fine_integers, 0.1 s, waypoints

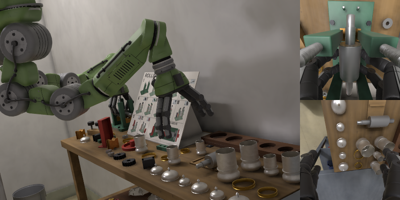R 381 -498 184, 14 -15 -98, 99 1 14, 126, tips 18 -74 147, 18 74 147, -18 74 147, -18 -74 147. L 614 380 80, 0 1 -100, 100 -1 0, 36, tips 19 25 146, 18 -26 146, -18 -26 146, -18 25 146. Base. Camera -195 -1342 430, 49 86 -16, 84 -51 -17
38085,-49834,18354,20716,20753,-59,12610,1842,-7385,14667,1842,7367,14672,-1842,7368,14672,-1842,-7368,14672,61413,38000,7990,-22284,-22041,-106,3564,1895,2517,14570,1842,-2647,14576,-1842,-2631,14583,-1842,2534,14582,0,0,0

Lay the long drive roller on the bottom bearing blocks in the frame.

38029,-49813,18388,20709,20760,-100,12610,1842,-7381,14668,1842,7362,14674,-1842,7362,14675,-1842,-7362,14675,61449,38001,8059,-22280,-22058,-148,2124,1876,-943,12839,1842,2160,11781,-1842,2221,11725,-1842,-2241,11733,6,52,-3
